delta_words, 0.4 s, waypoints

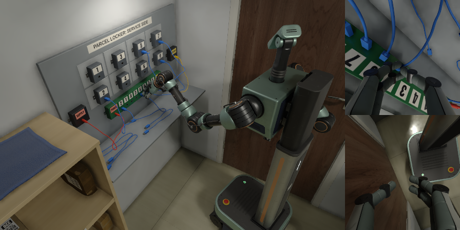R 608 1185 1200, 20 97 -15, -81 8 -58, 27, tips 0 -23 145, 12 22 147, -12 21 146. L -220 855 1293, -61 71 35, -7 40 -91, 0, tips 0 4 142, 12 -10 146, -12 -1 144. Base. Camera 1849, -3 62 78, 100 5 0

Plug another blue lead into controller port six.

R right 0 tipaway 0 close 1t500500500i500500500m500499500 L right 4 up 2 near 4 tipaway 1 ccw 1 tipleft 1 open 29t500519504i500487501m500480503 B499501500
